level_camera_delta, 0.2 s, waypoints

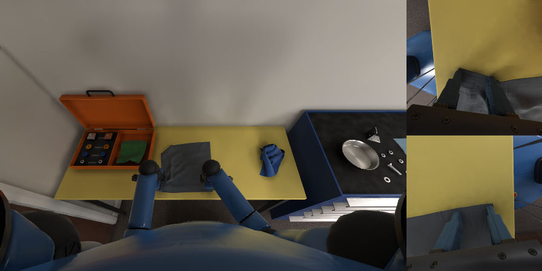R 32 873 257, 0 100 1, 0 1 -100, 43. L -220 872 256, 0 100 0, 11 0 99, 43. Base. Head 0 57. Camera 887, 0 84 54, 100 0 0

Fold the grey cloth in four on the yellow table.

R501501497499500500501 L500501497499500500499 B500500500
